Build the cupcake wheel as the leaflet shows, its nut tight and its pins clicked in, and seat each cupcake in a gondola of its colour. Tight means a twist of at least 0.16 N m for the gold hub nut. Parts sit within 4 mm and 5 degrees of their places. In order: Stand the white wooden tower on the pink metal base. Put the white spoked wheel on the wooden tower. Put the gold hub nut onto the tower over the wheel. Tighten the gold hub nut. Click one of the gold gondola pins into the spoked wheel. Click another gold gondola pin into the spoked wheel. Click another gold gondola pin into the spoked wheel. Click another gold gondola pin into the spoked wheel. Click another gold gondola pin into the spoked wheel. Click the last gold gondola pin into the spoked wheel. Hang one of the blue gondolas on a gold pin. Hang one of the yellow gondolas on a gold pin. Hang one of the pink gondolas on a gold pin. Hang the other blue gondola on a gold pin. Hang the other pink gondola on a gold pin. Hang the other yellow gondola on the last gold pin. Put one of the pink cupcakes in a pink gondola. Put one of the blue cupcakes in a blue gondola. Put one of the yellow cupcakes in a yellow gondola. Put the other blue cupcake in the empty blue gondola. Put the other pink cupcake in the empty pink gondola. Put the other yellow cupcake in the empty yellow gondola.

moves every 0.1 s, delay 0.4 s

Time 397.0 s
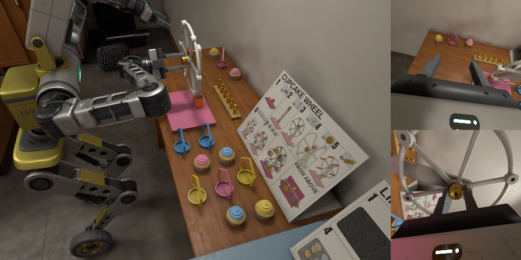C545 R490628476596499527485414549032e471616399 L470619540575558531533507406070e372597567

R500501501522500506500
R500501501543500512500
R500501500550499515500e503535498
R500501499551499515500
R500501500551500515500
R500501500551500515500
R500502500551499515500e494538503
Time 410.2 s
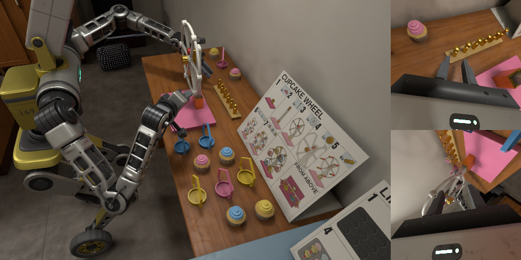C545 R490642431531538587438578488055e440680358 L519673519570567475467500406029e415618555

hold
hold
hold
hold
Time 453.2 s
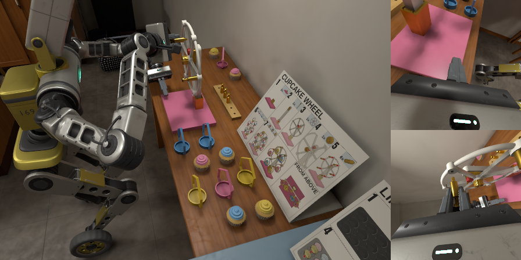C545 R487601462546532583511591459014e457616351 L467684491532556424408500461000e385662565

R507499502 L500505500501500501500
R507500501500500501500
R505500501
hold
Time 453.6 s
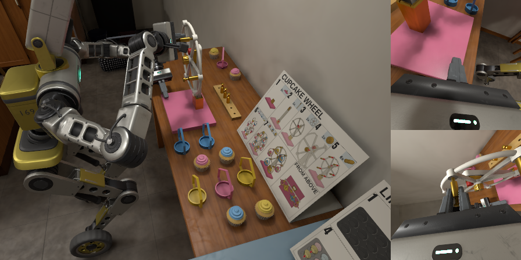C545 R491601463545532583510591459014e458616353 L467685491533555423408500461000e385663565

hold
hold
R505500501
R508500502
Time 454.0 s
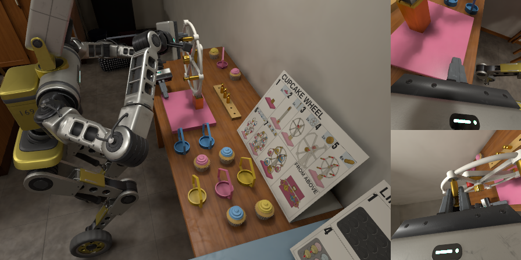C545 R492601463545533583510591459014e459616354 L467685491533556424408500461000e385663565

R509501502
R509501502
R509501502e500497501
hold
hold
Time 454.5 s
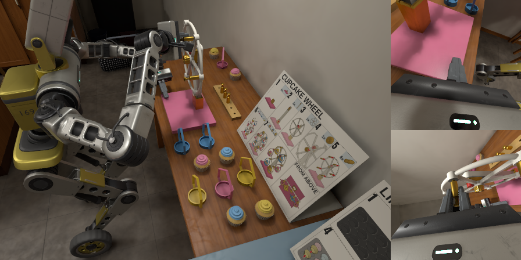C545 R493601463545533583510591459014e459616354 L467685491533556424408500461000e385663565

R500501499500501499500 L500497502501500501528
R496501498501501497500 L499488503
R494501498 L498475505500500500500
R494501499500501498518 L497470509
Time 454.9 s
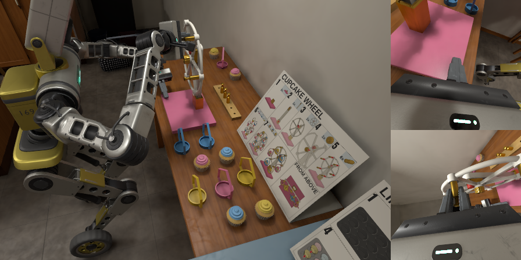C545 R494601464545533583510591459014e459616354 L467685491533556424408500461000e385663565

R496500499 L503474516501498499500
R498500499 L511480523503496498500
R496499497 L522487530504493497500
R492498494 L532492535505490497500
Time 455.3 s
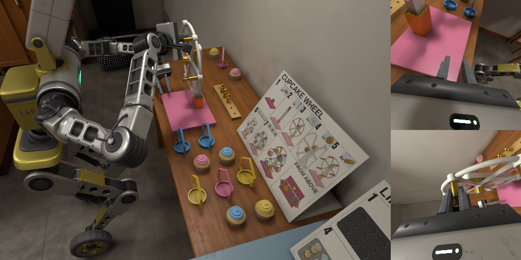C545 R492601463547530583513591460023e458616353 L467676493532556424408500461028e385659566

R488497489 L540496532504489498500
R486496486 L546497524501489500500e524495493
R484495484 L549498512497489503500e533497487
R485495482500500501500 L551498503495489504500
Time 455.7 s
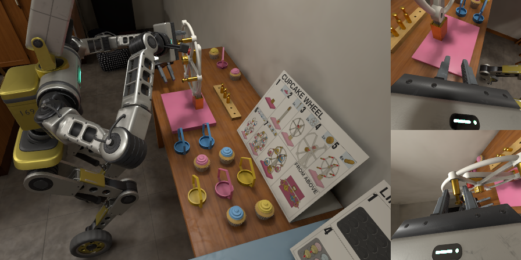C545 R489601462547530583513591459032e457616351 L476669506542559431413506452028e387655568

R494496477500502504500 L552500500498488505500
R506497473499503506500 L551501502502487505500
R515496468499504508500 L546503503504488504500
R520495465499505509500 L539506502504490503500
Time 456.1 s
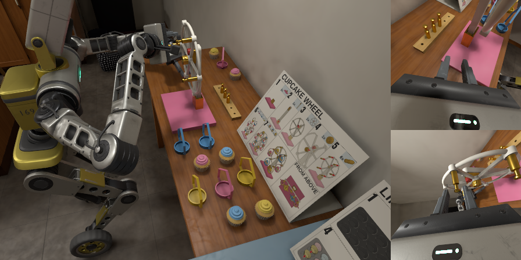C545 R483599454547530583512591460032e452616345 L497668513550559437421501438028e401654562

R518495466499505509500 L530508499503493502500
R513494470499505509500 L522509496503495501500
R509494476499505507500 L514508496
R506495481499504505500 L507505497
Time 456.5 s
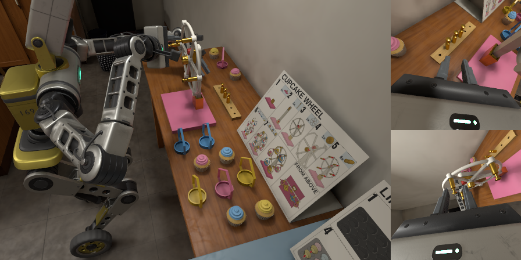C545 R488597441549537579499591458032e447618339 L517669514556565448433499426028e416649552

R504496487499502504500 L503503498
R502498492500501503500
R501499497
L500500499
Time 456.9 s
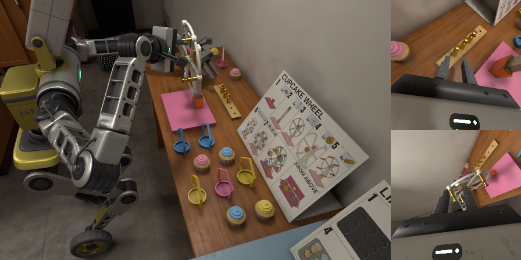C545 R493594429549543575486589457032e444618337 L524672513557567452436500423028e421648547

hold
hold
L505505496500500501500
L511511491
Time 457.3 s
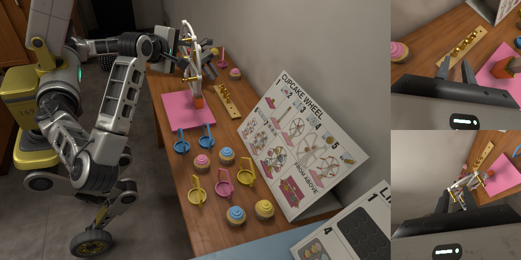C545 R493594427549545575484589458032e444617337 L524673512557567453436500423028e422648547

L515515487
L517518486
L515517488
L512513491
L508509494
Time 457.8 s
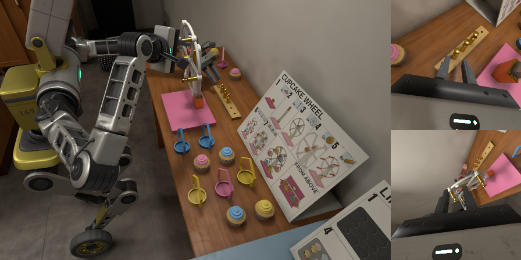C545 R493594427549545575484589458032e444617337 L528677509557567452436499423028e425649541

L505505496
L502503498
hold
L500500500
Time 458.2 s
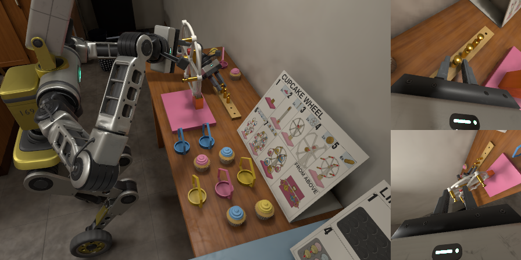C545 R493594427549545575484589458032e444617337 L533683504557567452436499423028e430649533

L500500500500500500472
hold
hold
hold
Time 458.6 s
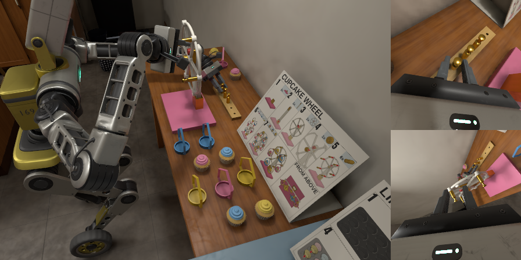C545 R493594427549545575484589458032e444617337 L534684504557567453436500423028e431649532

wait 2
L500493500
L500487500
L500483500
L500482501
L499485503501501498500
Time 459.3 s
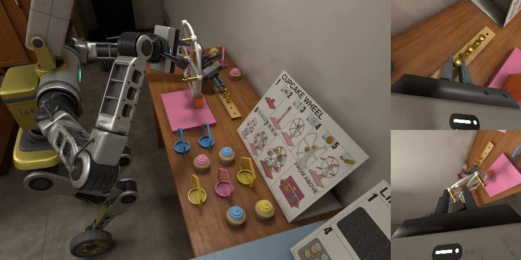C545 R493594427549545575484589458032e444617337 L534684504557567453436499423015e431649533

L496489506502501495500
L493494510503502491500
L490497513504503488500
L488498515504504485500
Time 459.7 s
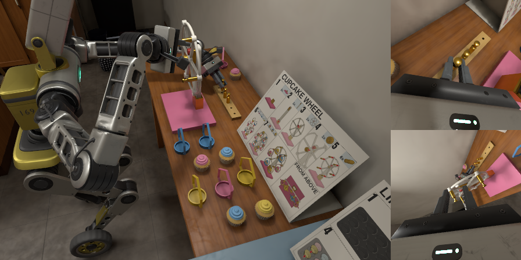C545 R493594427549545575484589458032e444617337 L534676504557567453436500423015e430646534

L487498516505504483500
L486499516506504483500
L484499514506504483500
L482498511505504483500
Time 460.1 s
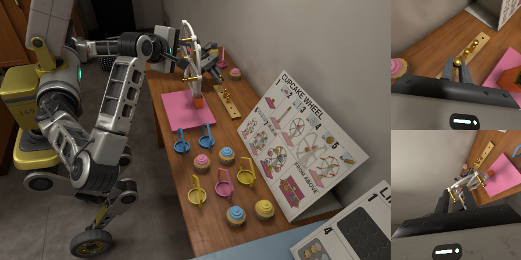C545 R493594427549545575484589458032e444617337 L530673510567559454434517427015e422651545

L479497507504504482500
L475494502504504482500
L472492497504503482500
L469491492503503482500
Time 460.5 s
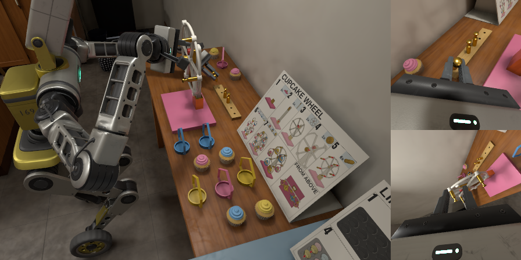C545 R493594427549545575484589458032e444618337 L523673516578543454438540433015e409658554

L465489487502503482500
L462486482502503482500
L459485477501503482500
L457485474500502482500
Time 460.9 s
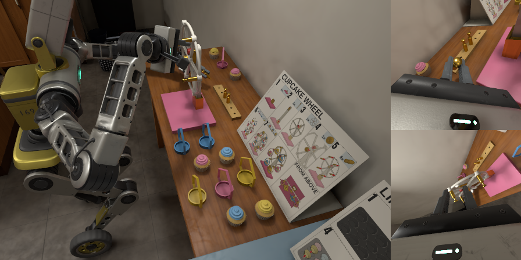C545 R493594427549545575484589458032e444618337 L512670516584526453447558438015e394665560

L457484471501502482500
L457483469501502482500
L458484469501501482500
L462486471501499482500
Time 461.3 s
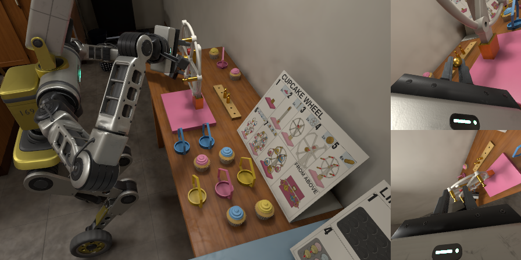C545 R493594427549545575484589458032e444618337 L492663506587500450466574442015e379669563

L468488474502498482500
L480492480504496485500e487520480
L492497486504494488500e494523475
L504500491503494491500e503519479
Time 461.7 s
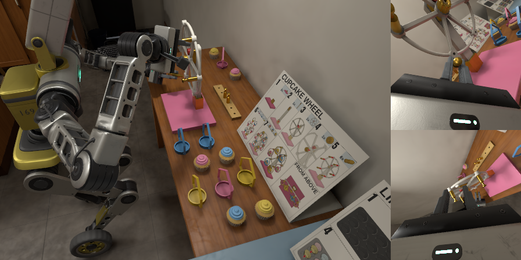C545 R493594427549545575484589458032e444617337 L475657495584481449484581444015e365680556

L513503496503495493500e511512485
L519502501503496495500e517506492
L521501503502497498500e519501498
L516500503e514499501
